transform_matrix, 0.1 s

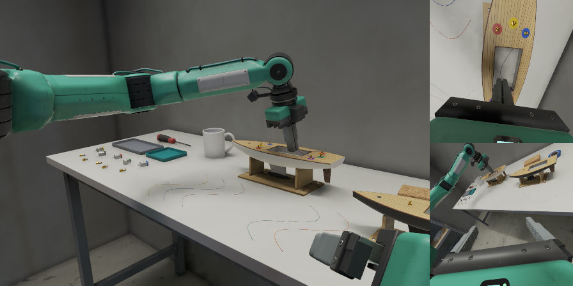R 608 -66 975, -2 90 -43, 89 -18 -42, 110. L 663 571 914, 20 10 -98, 74 64 22, 1. Camera 477 -300 1153, -2 97 -25, 100 1 -4
right matrix: 0.453 0.891 -0.016 0.608 0.392 -0.183 0.902 -0.066 0.800 -0.415 -0.432 0.975; gripper: 0.110
left matrix: -0.642 0.741 0.196 0.663 0.765 0.636 0.101 0.571 -0.050 0.215 -0.975 0.914; gripper: 0.001

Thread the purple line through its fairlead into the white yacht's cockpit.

right matrix: 0.453 0.891 -0.016 0.608 0.391 -0.183 0.902 -0.066 0.801 -0.415 -0.432 0.975
left matrix: -0.692 0.688 0.217 0.654 0.719 0.684 0.121 0.586 -0.065 0.240 -0.969 0.904; gripper: 0.005
